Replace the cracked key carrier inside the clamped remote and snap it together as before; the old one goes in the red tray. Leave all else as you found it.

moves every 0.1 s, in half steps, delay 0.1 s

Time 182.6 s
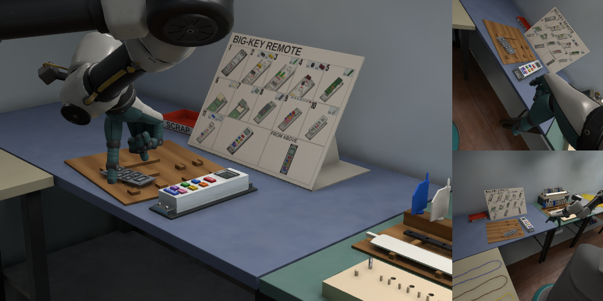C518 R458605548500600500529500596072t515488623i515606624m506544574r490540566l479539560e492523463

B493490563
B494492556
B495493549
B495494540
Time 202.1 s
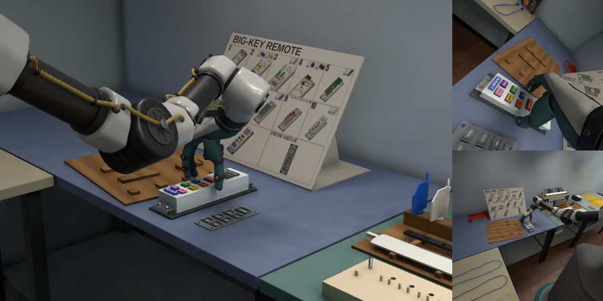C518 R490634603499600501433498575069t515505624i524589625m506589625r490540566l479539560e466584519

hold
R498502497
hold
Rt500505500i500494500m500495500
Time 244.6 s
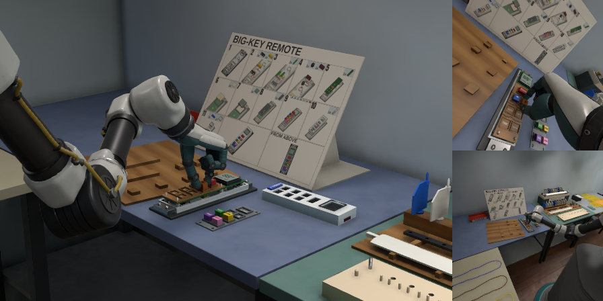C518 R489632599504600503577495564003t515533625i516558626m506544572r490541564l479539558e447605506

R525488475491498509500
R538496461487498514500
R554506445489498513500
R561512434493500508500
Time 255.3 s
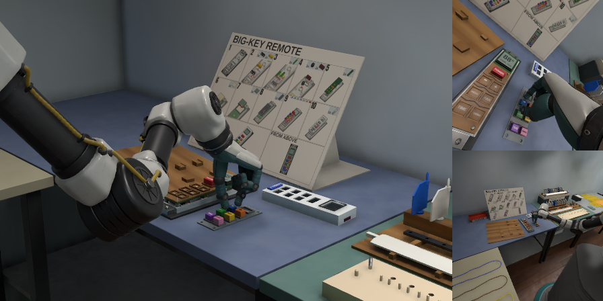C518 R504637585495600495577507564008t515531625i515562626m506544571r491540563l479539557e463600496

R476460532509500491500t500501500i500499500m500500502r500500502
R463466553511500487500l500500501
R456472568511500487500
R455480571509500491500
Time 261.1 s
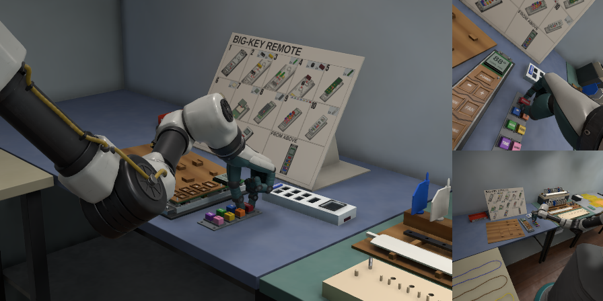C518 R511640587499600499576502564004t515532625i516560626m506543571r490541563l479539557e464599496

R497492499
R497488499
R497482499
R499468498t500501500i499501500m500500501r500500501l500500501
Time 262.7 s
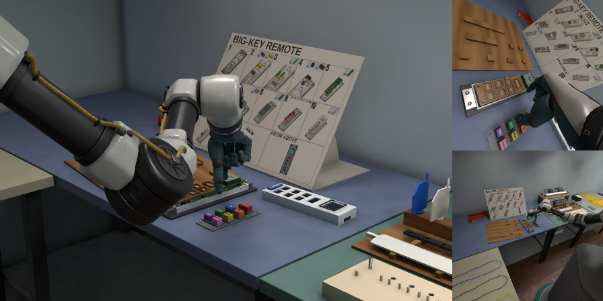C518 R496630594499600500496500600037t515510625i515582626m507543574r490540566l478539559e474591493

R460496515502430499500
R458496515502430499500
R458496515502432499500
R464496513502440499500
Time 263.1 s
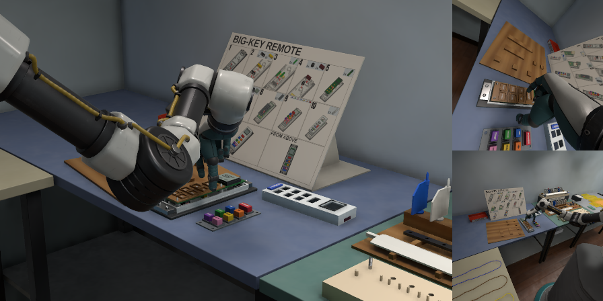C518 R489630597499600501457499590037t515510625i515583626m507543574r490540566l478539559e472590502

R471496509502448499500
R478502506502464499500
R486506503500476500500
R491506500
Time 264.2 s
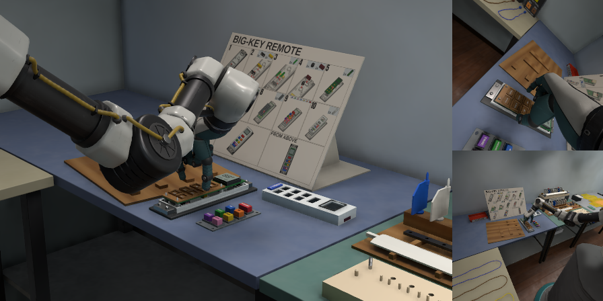C518 R484632599499600501433499574037t515510625i515583626m507543574r490540566l478539559e468588511

R498510497
R498516497
R498514497
R498514497
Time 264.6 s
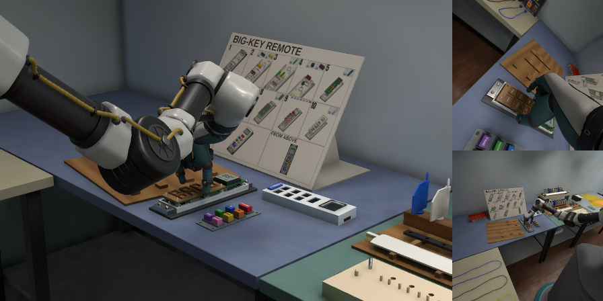C518 R484635598499600501433499574037t515510625i515583626m507543574r490540566l478539559e468589511

R499510498
hold
R499498498
hold
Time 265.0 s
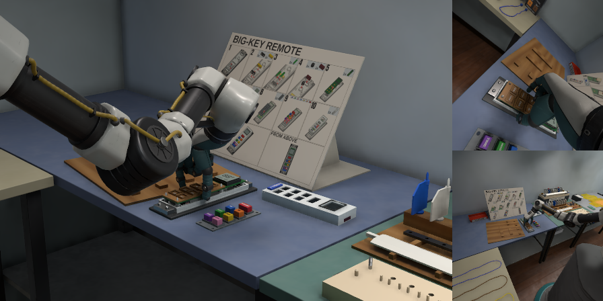C518 R485637598499600501433499574037t515510625i515583626m507543574r490540566l478539559e467589511

Rt500506500i500496500
hold
Rt500505500i500496500
Rt500500499i500499500
Rt500504499i500494499l501500500
Rt501511498i501488498m500500497r500501498l501500498
Rt501517498i501482497r500500497
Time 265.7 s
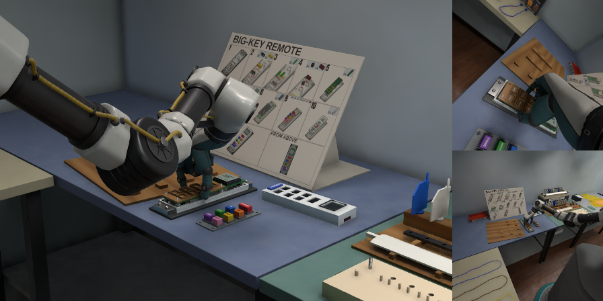C518 R485637598499600501433499574028t515517624i515578625m507543573r490540565l479539559e467589511

Rm500500497r500500497l501500497
Rt501517497i502482497m500500497r500500497
Rt501517497m500500497r500500497l501500498
Rm500500497r500500497l500500498
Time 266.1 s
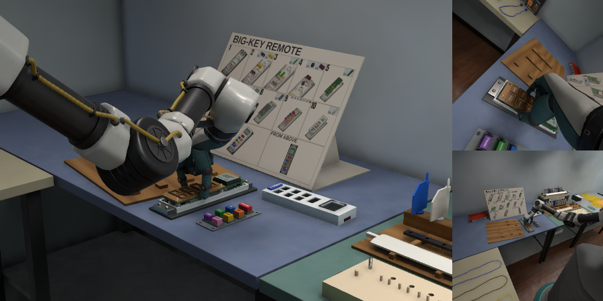C518 R485637598499600501433499574027t515518624i515577625m507543569r490540562l479539556e467589511

Rm500500497r500500497l500500498
hold
Rm500500497r500501498l500501498
R496492497
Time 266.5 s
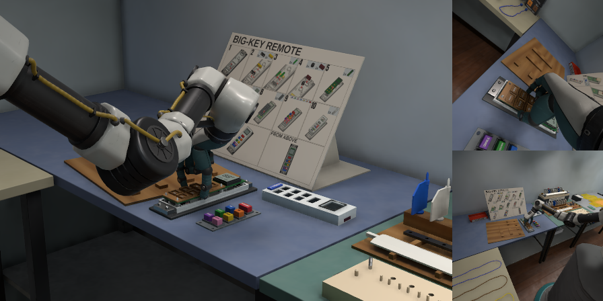C518 R485637598499600501433499574027t515518624i516577625m507543566r490540559l479539554e467589511

R496486497
R496476497m500501499r500501498l500501499
R499472498
R499466498
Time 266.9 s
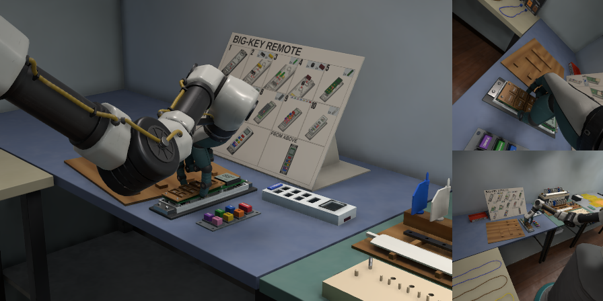C518 R484634598499600501433499574028t515518624i516577625m507544564r490541557l478541552e468589511

R497466499m500501499r499502499l500501499
R497474499
hold
hold
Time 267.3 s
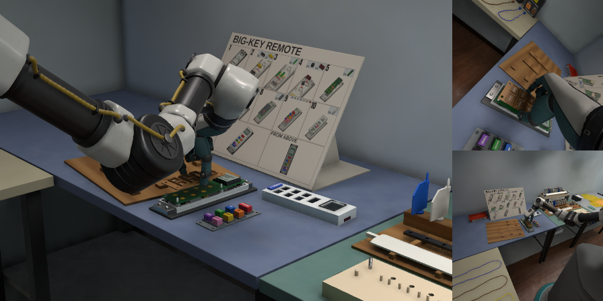C518 R485630598499600501433499574028t515518624i516577625m507545563r490543556l478542551e469588510

hold
R496494497
hold
hold
R499496498
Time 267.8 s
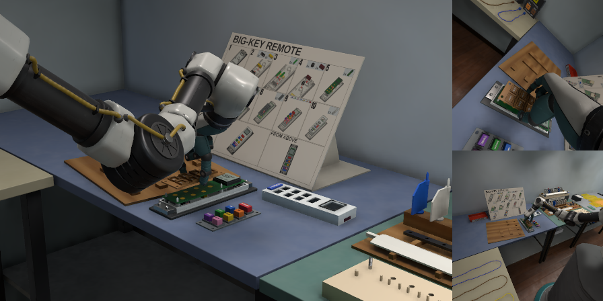C518 R484629598499600501433499574028t515518624i516577625m507545563r490543556l478542551e469588510

hold
B502499503
B507495512
B516488525
B525482539
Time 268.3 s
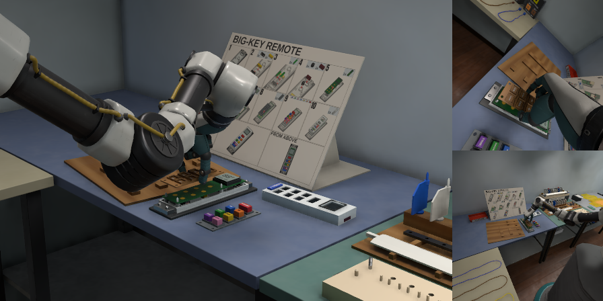C518 R483629602499600501432498573028t515518624i516577625m507545563r490543556l478542551e470588517

B532478551
B538474560
B544471568
B547469573
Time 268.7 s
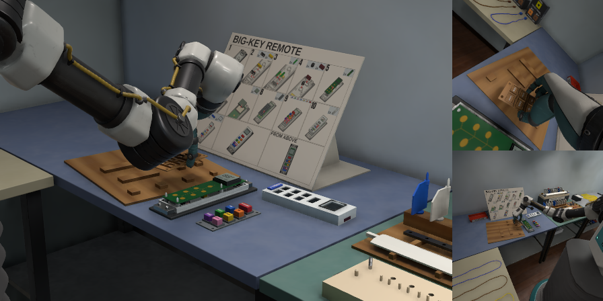C518 R472629633499600501421498561028t515518624i516577625m507545563r490543556l478542551e472588549

B549468577
B550468578
B548469574
R496496497 B544471569
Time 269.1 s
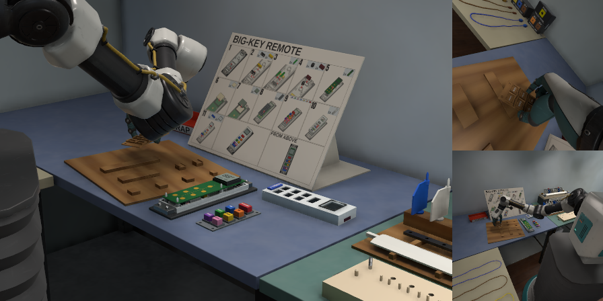C518 R444630677499600500408499540028t515518624i516577625m507545563r490543556l478542551e466588590

B540474563
B533478553
B526482542
B519487530
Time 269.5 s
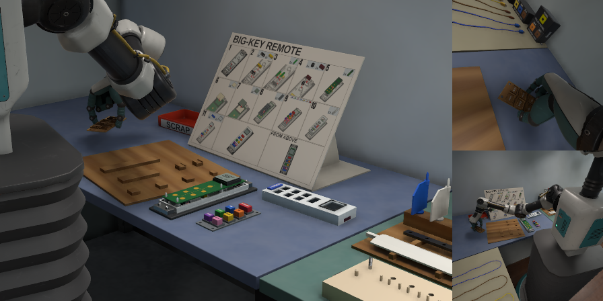C518 R421630699499600500403499525028t515518624i516577625m507545563r490543556l478542551e457588618

B510493516
hold
hold
hold
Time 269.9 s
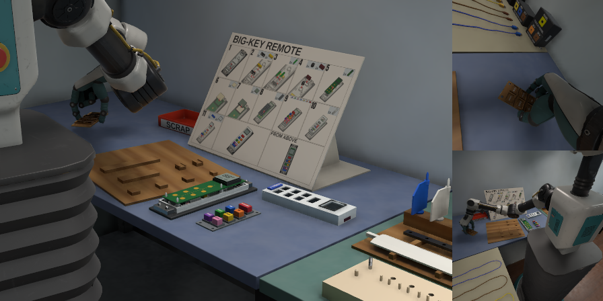C518 R415629704499600500402499521028t515518624i516577625m507545563r490543556l478542551e455588623

hold
hold
hold
hold
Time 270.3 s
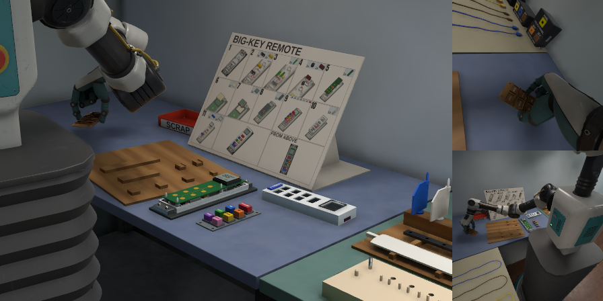C518 R415630704499600500402499521028t515518624i516577625m507545563r490543556l478542551e454588623

hold
hold
hold
hold
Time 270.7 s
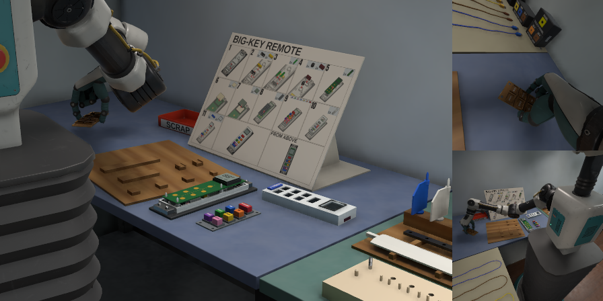C518 R415629704499600500402499521028t515518624i516577625m507545563r490543556l478542551e454588623

R506494499500506500500
R514492501501512502500
R529492507501524502500
R540496510501534502500
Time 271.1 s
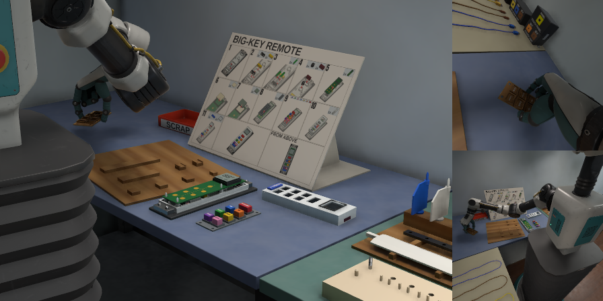C518 R419629705498600501405498532028t515518624i516577625m507545563r490543556l478542551e457588622

R555496517501548502500
R566496520500560504500
R574496523500566504500
R577496523501568506500
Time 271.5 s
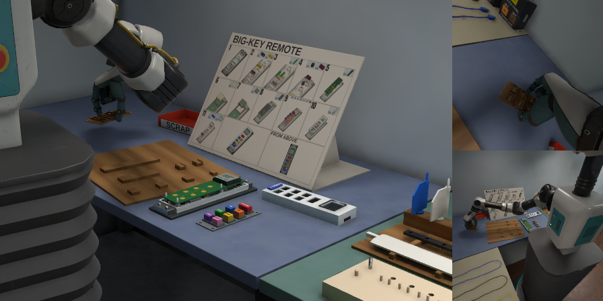C518 R432629709496600502425496566028t515518624i516577625m507545563r490543556l478542551e469586617

R577496523501568506500
R577496523501568506500
R577496523498568505500
R577496523498568505500
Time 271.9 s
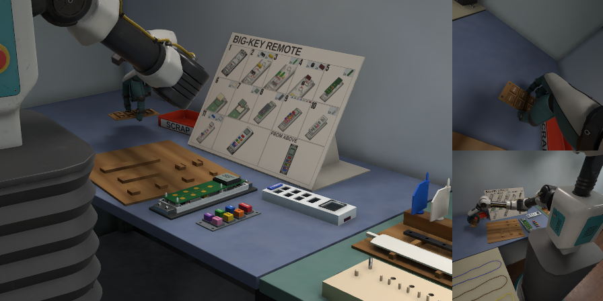C518 R445629714494600504456494590028t515518624i516577625m507545563r490543556l478542551e477583612

R577496523498568505500
R577496523498568505500
R577498523497568506500
R575498524498568508500
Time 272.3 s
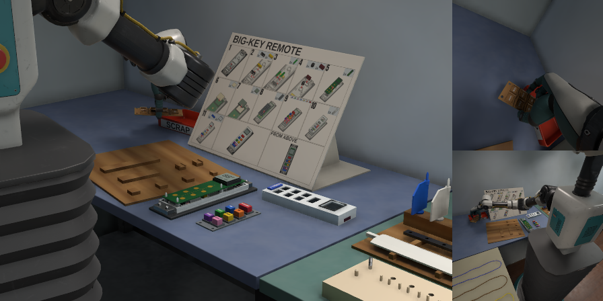C518 R460629719491599506501494600028t515518624i516577625m507545563r490543556l478542551e478583612

R573498523498566508500
R570496523497564506500
R558496518497554506500
R545498514497542504500
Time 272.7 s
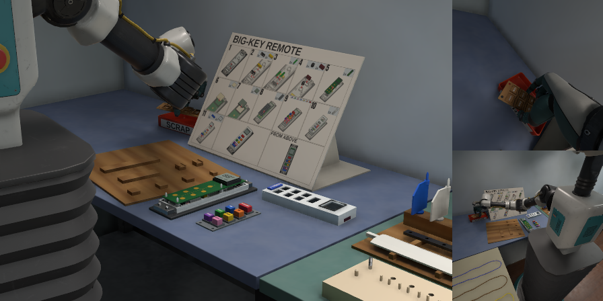C518 R474629724489599508541497591028t515518624i516577625m507545563r490543556l478542551e473584616

R529508507499526503500
R515516503498514501500
R506512499500506500500t502517497i501482497
hold
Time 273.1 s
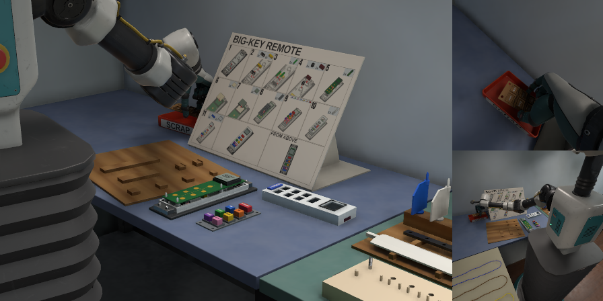C518 R478632726489599508553499585028t515518624i515577625m507545563r490543556l478542551e469584618

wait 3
Rt501516497i502484497
hold
hold
R497502504500498500500i502483497
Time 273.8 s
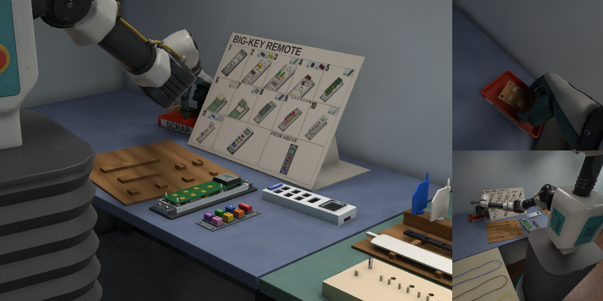C518 R478632725489599509553499585028t516517624i515577625m507545563r490543556l478542551e469585618

R497508511500496500500t500517497
R495516516500496500500i502482497
R494520515500496500500
R495526507
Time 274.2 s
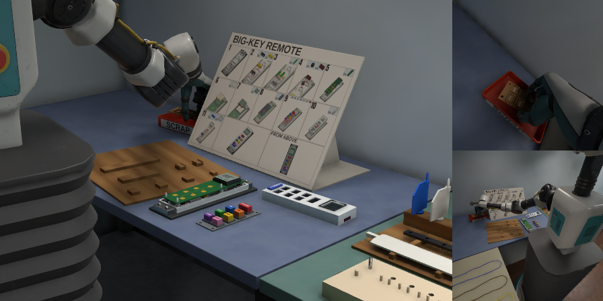C518 R478635728488599508551499586028t515518624i515577625m507545563r490543556l478542551e464584622

R497524499i502483497
R500518496
R500510496
R501504497
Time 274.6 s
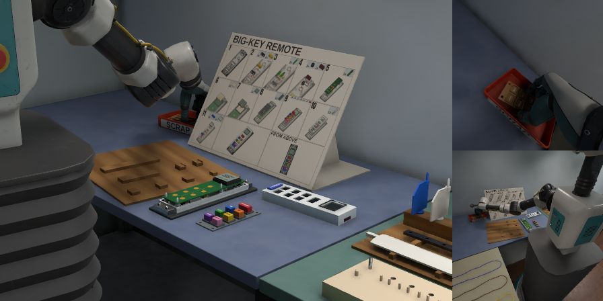C518 R477640729488599508550499587028t515518624i516577626m507545563r490543556l478542551e461585623

hold
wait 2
Rt501509499i501491499
Rt501500500i500499500
Rt500498500i500502500
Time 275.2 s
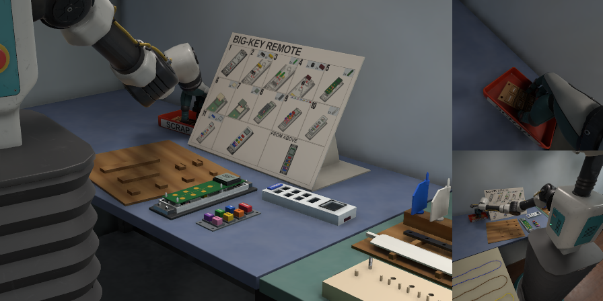C518 R478641729488599508550499586029t515517624i516578626m507545563r490543556l478542551e460585623

Rt500496500i500504500
Ri500503500
hold
Ri500499500
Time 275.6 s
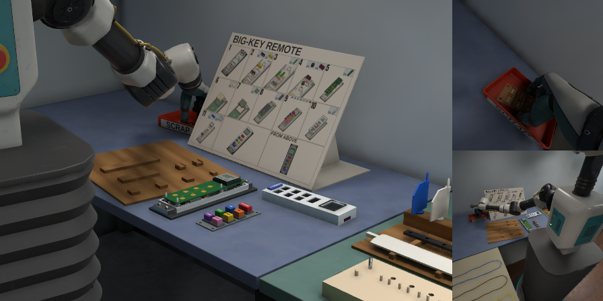C518 R477641729488599508550499586034t515514624i516581626m507545563r490543556l478542551e460585623

Ri500499500
R498492497t500498500
R498486497
R500474496t500499500
R500458496m500499504r500499502l500499501
R500446496m500498507r500498506l501498505
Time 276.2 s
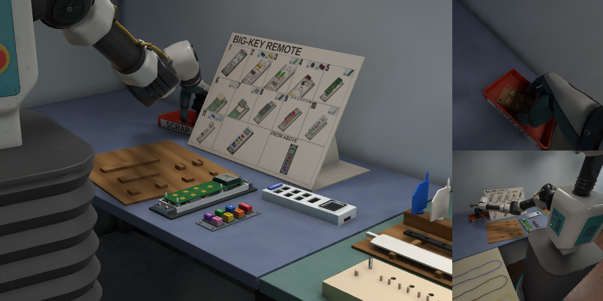C518 R477637729488599508550499586035t515512624i516580626m507545564r490543556l478542551e462585622

R500442496i499500500m500498507r500499504l500499503
R500452496m500500506r501497504l501498505
R501470497m500501505r501498504l501499504
Rl501499504
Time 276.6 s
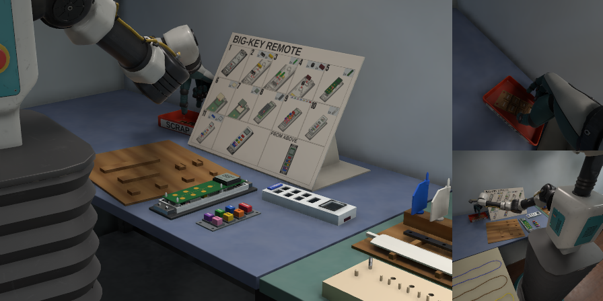C518 R477629729488599508550499586034t515512624i515581626m507543572r491539562l479539557e466583622

Rr500500502
Rr499500502
Rl500500501
Rr500501501
Rr500501501
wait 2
Rt500498500i500504500
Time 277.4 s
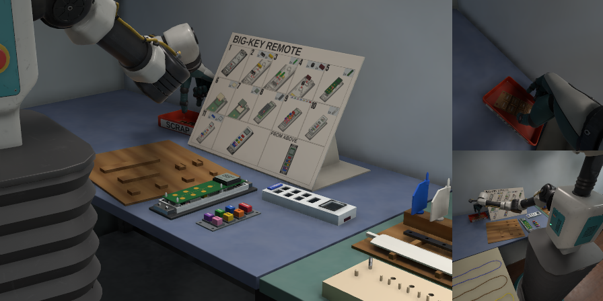C518 R478629729488599508550499586035t515512624i515581626m507544574r490540566l479539560e466583622

Rt500490501i500512501
Rt500482500i500520499
Rt500479499i500519498
Rt500485498
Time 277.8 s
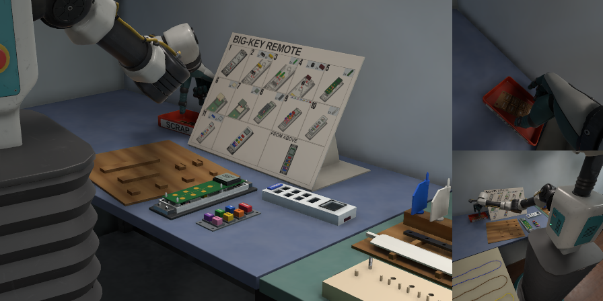C518 R478629729488599508550499586062t515495625i515600625m507544574r490540566l479539560e466583622

hold
Ri500502500
hold
R498496497500498500500
